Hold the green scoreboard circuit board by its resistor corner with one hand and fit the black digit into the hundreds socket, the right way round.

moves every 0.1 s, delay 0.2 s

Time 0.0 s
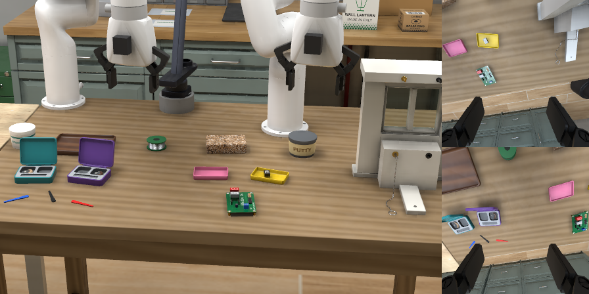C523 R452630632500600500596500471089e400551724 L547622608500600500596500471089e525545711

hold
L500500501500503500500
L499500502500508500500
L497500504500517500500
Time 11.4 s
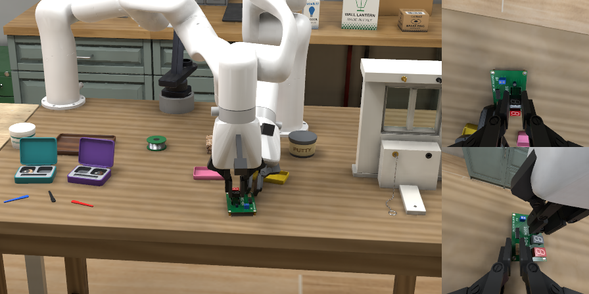C523 R517677608490555417403476496011e452609726 L508673597500600499400500493018e537550677

hold
hold
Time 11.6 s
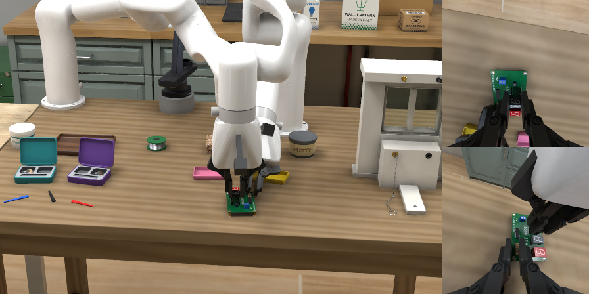C523 R517677608489555417403476497011e452610726 L508673597500600499400500493018e537550677

L500501499
L500501499500501500500
L500501498501502501500
L500501498
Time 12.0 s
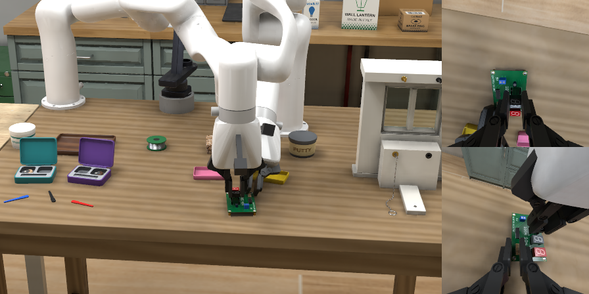C523 R517677608489555417403476497011e452610726 L508673597500600499400500493018e537550677

L500503499
L499505500
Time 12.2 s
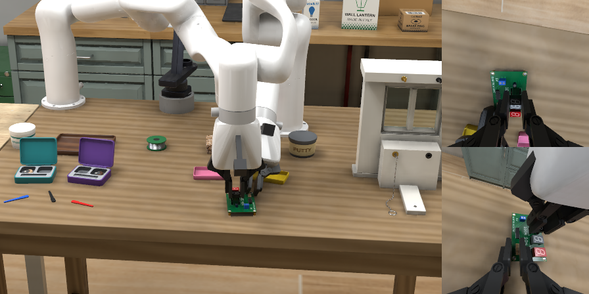C523 R517677608489555417403476497011e452610726 L508673597500600499400500495018e538550676

L500505501
L501507502
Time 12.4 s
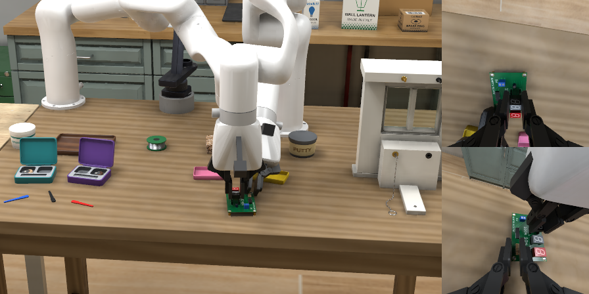C523 R517677608489555417403476497011e452610726 L508674596499600500400499495018e538550675

L501509503
L501511504501500499500
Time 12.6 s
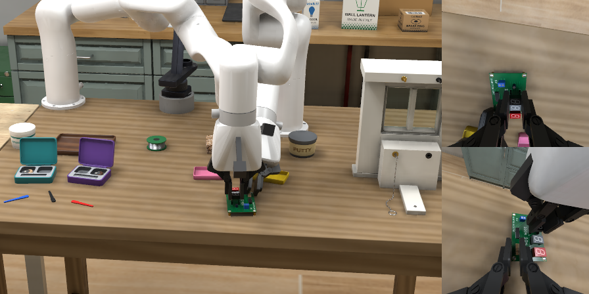C523 R517677608489555417403476497011e452610726 L508674596499600500400499495018e538550675

L501512505
L502514506
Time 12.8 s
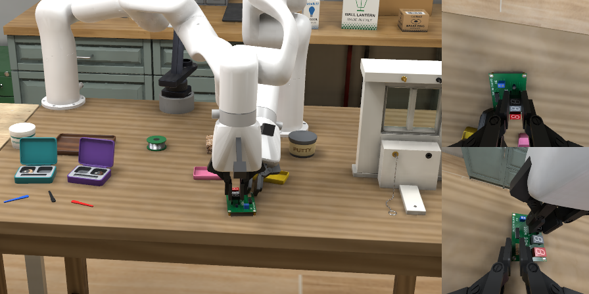C523 R517677608489555417403476497011e452610726 L508674596499600499400499495018e538550675

L502515507502500500500
L502515507
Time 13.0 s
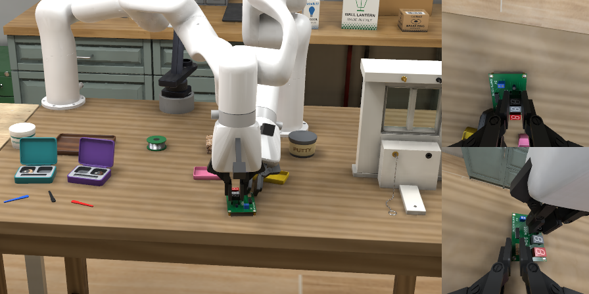C523 R517677608489555417403476497011e452610726 L508675596500600499400500496018e537551675

hold
hold
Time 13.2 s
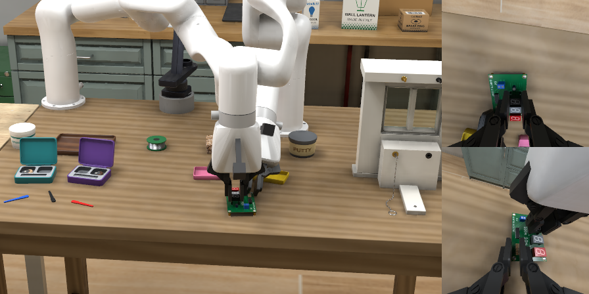C523 R517677608489555417403476497011e452610726 L508675596500600499400500496018e537551675

L502509505
L501506504501500500500
L500502502500500500500
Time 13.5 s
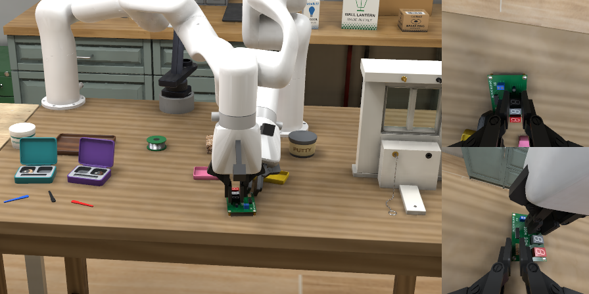C523 R517677608489555417403476497011e452610726 L508676596499600499400499496018e537551674

R497509501501500500500 L500499500
L500499500500500500500
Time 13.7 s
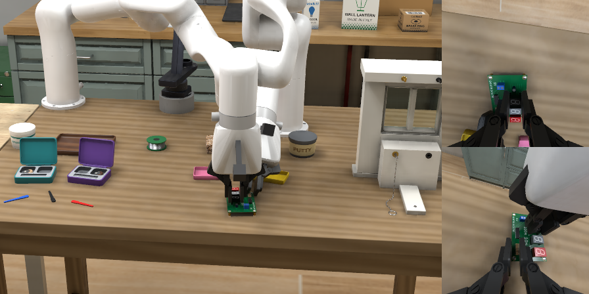C523 R517677608489555417403476497011e452610726 L508676596499600499400499496018e537551674

hold
hold
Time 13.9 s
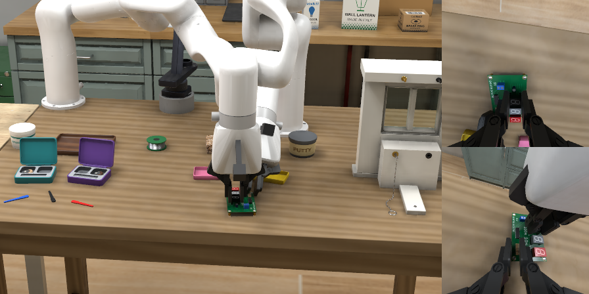C523 R517677608489555417403476497011e452610726 L508676596499600499400499496018e537551674

R499504501
R500500500501500500510 L500500500500500500510
R500500500501500500507 L500500500500500500507
hold
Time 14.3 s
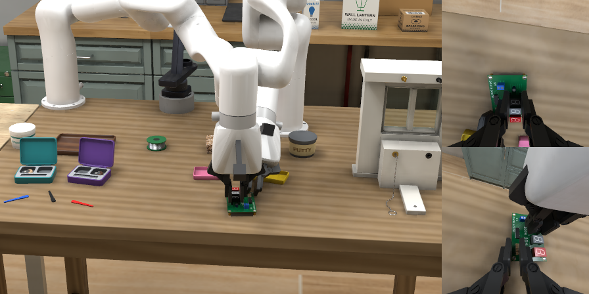C523 R517677608489555417403476497011e452610726 L508676596499600499400499496018e537551674

R500499500500500500500
R500499499
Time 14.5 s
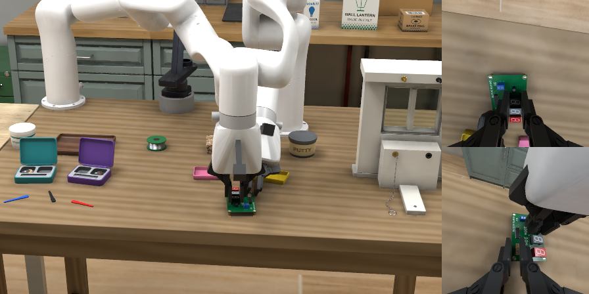C523 R517677608489556418403476496013e452609726 L508676596499600499400499496019e537551674

hold
R500499500
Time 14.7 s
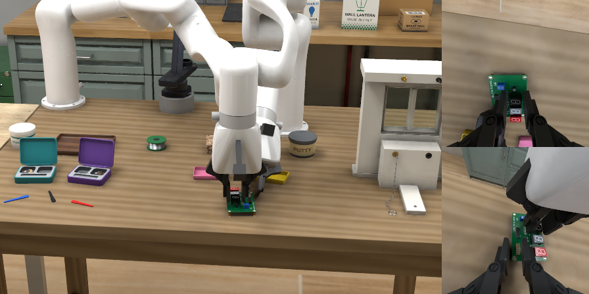C523 R517677608489556418403476496018e452609726 L508676596499600499400499496025e537551675

R500497504 L500495500
R501491508 L500487500
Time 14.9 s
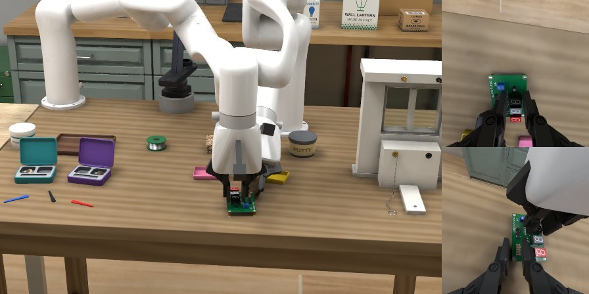C523 R518677608489556418403476496018e452609725 L508676596499600499400499496025e537551675

R504480514 L500473500
R503470518 L500463500
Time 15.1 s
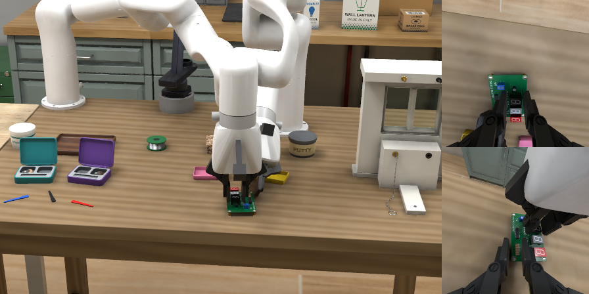C523 R517677608489556418403476497018e452609726 L508675597499600499400499496025e537551675

R504460522 L500453500
R504457522500500500532e500468524 L500449500500500500525
